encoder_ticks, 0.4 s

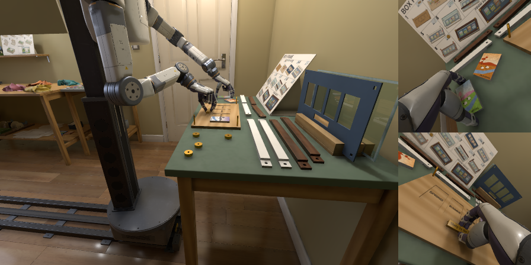R joints 0 9 -55 106 -41 -86 69, 396 -31 831, 16 -11 -98, 95 -27 19, 11, tips 15 32 124, 24 57 126, 6 59 125, -10 43 56, -22 42 51. L joints 54 58 -94 91 31 -27 55, 538 311 815, 0 0 -100, -97 23 0, 92, tips 15 7 124, 23 -100 126, 7 -101 125, -10 -40 66, -21 -39 60. Torso joints 810. Base. Camera 299 -889 1078, 5 92 -40, 100 -6 -3
2048,2146,1423,3259,1581,1072,2830,11,15,32,124,24,57,126,6,59,125,-10,43,56,-22,42,51,2662,2712,976,3082,2404,1739,2673,92,15,7,124,23,-100,126,7,-101,125,-10,-40,66,-21,-39,60,810,0,0,2048

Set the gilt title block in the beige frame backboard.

2050,2142,1422,3257,1580,1070,2829,0,17,47,119,22,50,123,6,53,122,-11,43,56,-22,42,50,2662,2713,976,3083,2403,1738,2673,92,15,7,124,23,-101,125,7,-101,125,-10,-40,66,-21,-39,60,810,0,0,2048
